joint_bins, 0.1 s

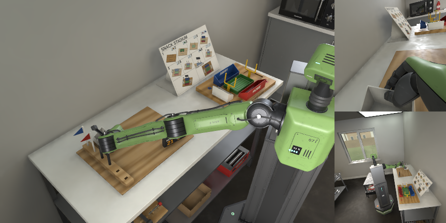R joints 26 64 38 -103 161, 199 -808 926, -20 -68 -71, -96 28 1, 0, tips 16 41 123, 22 53 125, 5 52 124, -12 51 121. Torso joints 658. Base. Camera 962 -118 1917, -68 -34 -65, -44 90 0

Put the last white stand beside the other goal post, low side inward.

128 130 131 125 126 2 128 128 128 128 128 128 128 128 128 128 127 128 128 128 128 128
